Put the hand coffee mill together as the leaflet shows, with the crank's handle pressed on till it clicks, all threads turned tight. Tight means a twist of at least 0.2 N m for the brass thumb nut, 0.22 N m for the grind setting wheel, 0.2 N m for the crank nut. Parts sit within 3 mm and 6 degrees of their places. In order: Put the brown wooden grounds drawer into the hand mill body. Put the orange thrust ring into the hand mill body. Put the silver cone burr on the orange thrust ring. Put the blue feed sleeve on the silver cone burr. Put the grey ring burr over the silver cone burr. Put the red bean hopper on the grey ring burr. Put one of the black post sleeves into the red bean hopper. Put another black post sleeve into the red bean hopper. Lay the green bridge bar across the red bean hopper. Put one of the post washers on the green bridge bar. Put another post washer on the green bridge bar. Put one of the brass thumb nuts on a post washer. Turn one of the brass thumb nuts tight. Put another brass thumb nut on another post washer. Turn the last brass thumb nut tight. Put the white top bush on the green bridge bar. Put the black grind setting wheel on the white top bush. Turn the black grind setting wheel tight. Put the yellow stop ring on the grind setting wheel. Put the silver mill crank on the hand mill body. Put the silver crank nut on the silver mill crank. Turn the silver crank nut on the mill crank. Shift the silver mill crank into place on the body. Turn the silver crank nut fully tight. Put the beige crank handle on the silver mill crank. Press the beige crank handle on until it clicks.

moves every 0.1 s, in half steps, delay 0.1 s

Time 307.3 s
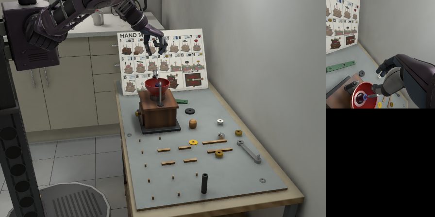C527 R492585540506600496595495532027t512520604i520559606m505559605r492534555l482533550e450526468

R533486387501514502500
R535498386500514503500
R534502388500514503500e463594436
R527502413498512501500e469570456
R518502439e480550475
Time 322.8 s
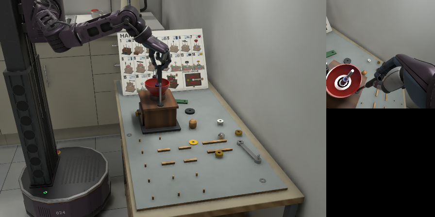C527 R495593518501600503600499501008t513528604i520547605m505550605r492536547l482535543e409569527

R498500504
hold
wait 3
R498500501
hold
hold
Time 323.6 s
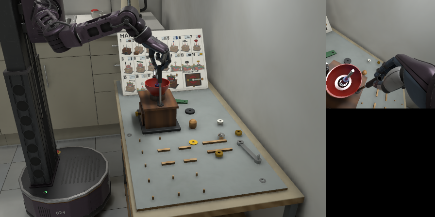C527 R495594518501600503600499501008t513528604i520547605m505550605r492536547l482535543e409569527

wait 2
R498502504
R498506504
R498510504
R498510501
R498510501
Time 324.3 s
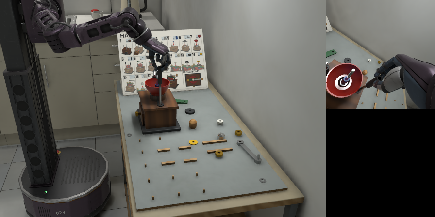C527 R495595518501600503600499501008t513528604i520547605m505550605r492536547l482535543e408569527

R498508501
R498510504
R498510504
hold
hold
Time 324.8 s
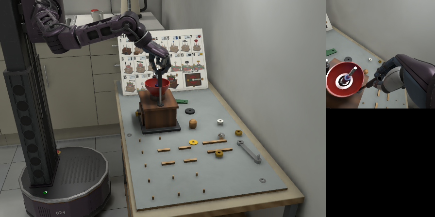C527 R495598518502600503600498501007t513528604i520547605m505550605r492536547l482535543e407570527

R498518501
R498534501t504510497i498492497m499497499
R498550501
R501552502
R500548503
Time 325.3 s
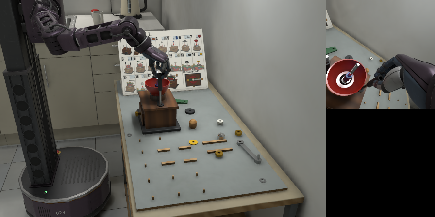C527 R495603518501600503600499501007t514528604i520547605m505550605r492536547l482535543e407572527

R498544504
R497542502t501510497
R497536502
R498522504
hold
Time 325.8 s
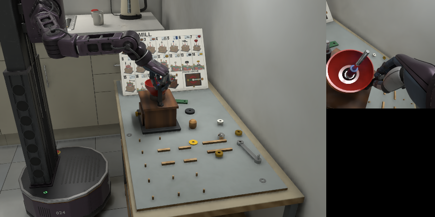C527 R495615518501600503600499501007t513529604i520547605m504550605r492536547l482535543e406575527

hold
hold
Rt501505499i499496499m500498500
Rt501500500i500499500m500499500
Rt500498500i500502500m500502500
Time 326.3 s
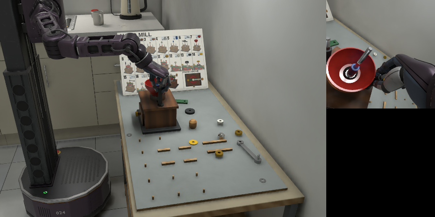C527 R495615518501600503600499501008t513528604i520547606m504550605r492536547l482535543e406575527

Rt500496500i500504500m500504500
Rt500494499i500509499m500506499r500500501l500500501
Rt500496500r500497503l501498502
Rt500498500i499505500m501502500r500498505l500499504
Rr500499503l500499503
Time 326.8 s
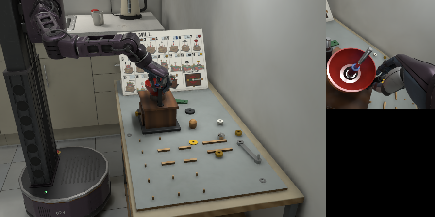C527 R495615519501600503600499501020t513523604i521555605m504556605r492535548l482534544e406575527

Rr500500502
Rr500500502l500500501
Rl500500501
Rr500500502l500500501
Rr500500503l501500503
R498494501
R498472501
R500448503
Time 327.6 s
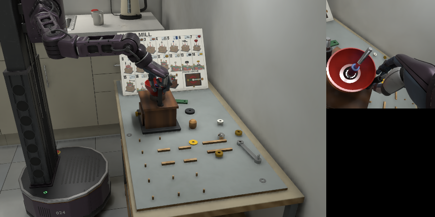C527 R495615518501600503600499501021t513522604i520556605m505556605r492533555l482533550e406575527

R498438504
R498444504
R498466501
hold
hold
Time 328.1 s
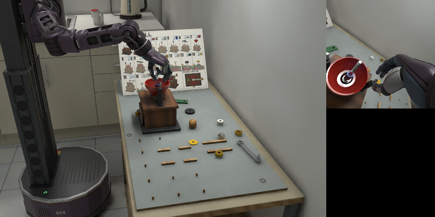C527 R495604518502600503600498501021t513522604i520556605m505556605r492534556l482533550e406572527

R500498503
hold
Rt500499500i500501500
Rt500492502i500509502m499493495
Rt500481502i497521502m499482480
Rt500473500i497528499m500482467
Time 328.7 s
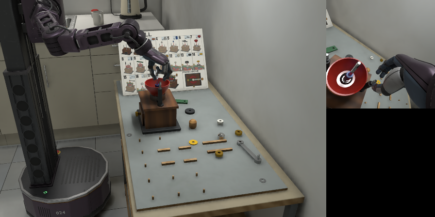C527 R495604518501600503600499501026t512518605i520562607m505552602r492534556l482533550e407572527

Rt500475497i495522496m501490466
Ri495512496m501497480
Rm500499492
Rm500500496
hold
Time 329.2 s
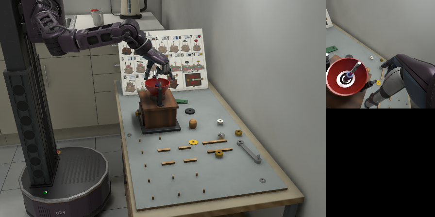C527 R495604518501600503600499501058t512490603i513585605m505536566r492534556l482533550e407572527

hold
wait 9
R498478504500502500500t500505501i500497500
R500458510502506499500t501511499i500490495
R504450531502524496500t500515493i500490490
R512460555504544495500t500514488i500492488
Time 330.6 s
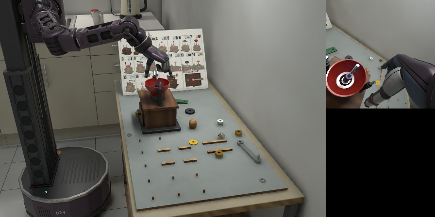C527 R495600519502600504600498500051t513495604i513580606m505537563r492534556l482533550e407571527

R515476575505560494500t500511488i500492489
R518488582507566493500t500503498i500500499
R519496584507568493500t500503500i501496499m500500498r500500499l500500499e534506518
R519500584507566493500t500503498i500497498m500500499r499500500l500499500e541488520
R517498573505556494500t500501497i500497497e540462519
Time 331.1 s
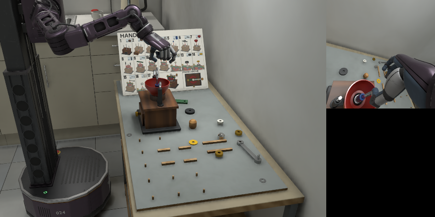C527 R499595537510599506587494451030t513510594i513569594m505537562r492534555l482533550e412571530

R512498560507546495500t500501497i500499498m500500501e535440515
R508498550505542497500t500501499i500499500
R507500549505542497500i500499500e538412530
R509500555504546495500e545400544
R511496558504550495500e551394562
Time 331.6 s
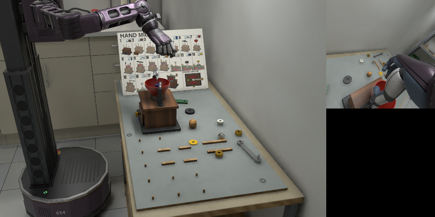C527 R502595550515599506565494424026t513513591i513566592m505537562r491533555l482532550e419558534

R512498567505558494500e563398588
R515498575505564494500e570404615
R516500579505568494500e570422632
R517506581505568494500e567448641
R514536573505560494500e560490621
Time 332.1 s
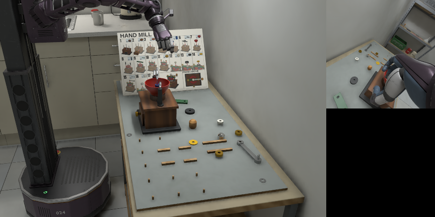C527 R506595566522598502522497403026t513513591i513566592m505537562r491533555l482532550e434535556

R511574561505548494500e554534592
R506604540504530495500e547564557
R502614520502516499500e534570535
R499618508e524574517
R498620504
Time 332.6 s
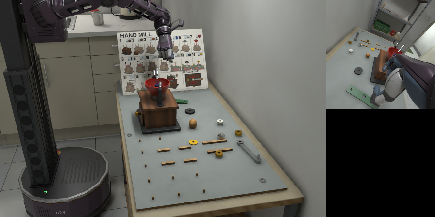C527 R509613578526597496487500401026t513513591i513566592m505537562r491533555l482532550e446541577

R497618502
R497616502
R497610502
R498602501e500590510
R498578501e496578505
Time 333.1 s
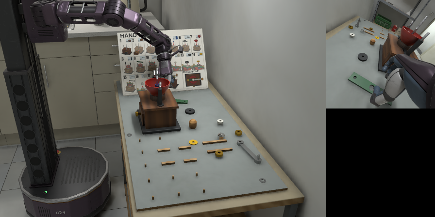C527 R509644579525597496486500401026t513513591i513566592m505537562r491533555l482532550e450566582

R497552500e493554500
R498522501
hold
hold
R498498501
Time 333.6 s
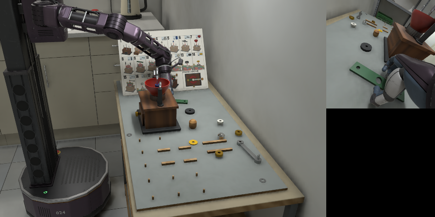C527 R508653578525597496486500401026t513513591i513566592m505537562r491533555l482532550e449573583

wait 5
R499500498
R499504498
R498508497
R496508498
R497510495
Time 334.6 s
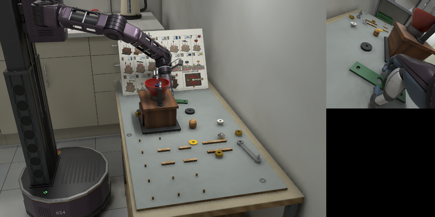C527 R509655578525597496486500401026t513513591i513566592m505537562r491533555l482532550e449574583

R497510495
R498512497
R498510501
R497510502e496516498
R497510502
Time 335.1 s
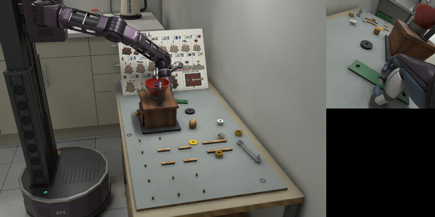C527 R508657577525597496486500401026t513513591i513566592m505537562r491533555l482532550e449576583

R497510500
R498504501
R498498501
Rt501500500
hold
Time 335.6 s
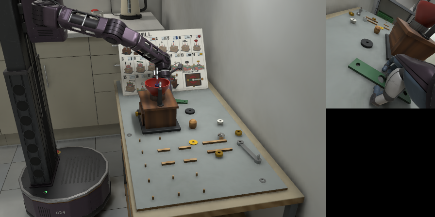C527 R508659577525597496486500401026t513513590i513566591m505537562r491533555l482532550e448578583

hold
Rt499500500
Rt499500500
Rt500505500i501495500
hold
Ri500495500
Ri500495500
Ri500495500
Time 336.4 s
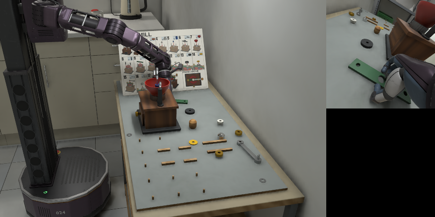C527 R508659577525597496486500401019t514517590i514561591m505537562r491533555l482532550e448578583

Rt500502500i501495500
Rt500504500i500495500
Rt500500499i500499500
Rt501504499i501496498m500500499r500501499l500501499
Rt501508498i502492496m500500497r501500497l501500498
Rt501510497i502490495l501500498
Rm500500497l501500498
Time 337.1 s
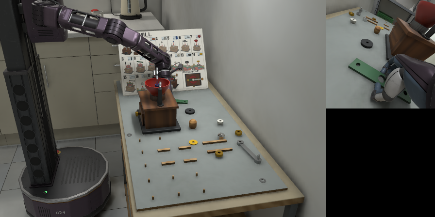C527 R508659577525597496486500401014t514519591i515556592m505537561r491534554l482533549e448578583

Rt500511496i501489495m500500497r500500498l500500498
Rr500500498l500500498
Rm500500497r500500498l500500498
hold
R498486501m500500498r500500498l500501498
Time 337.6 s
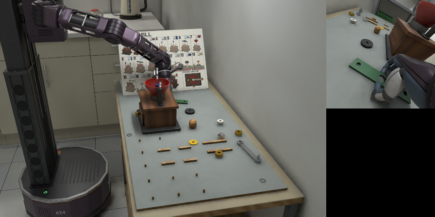C527 R508659577525597496486500401014t514520591i514556592m505537556r492533551l482533546e448578583

R498464501m500500498r500500498
R498432501
R498402501
R497384502t501510496i502488495m500501498r499501499l500501499e497416463
R497378502e496414473
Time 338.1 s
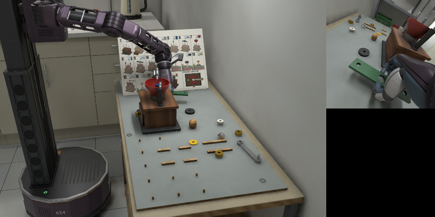C527 R508645577526597496486500401014t514520591i514556592m505537554r492533549l482534544e449570578

R498374504e494408485
R498376501e491402497
R498376501500500500500r500501499e485402503
R497376500e482408505
R494378495500490500500e473412492
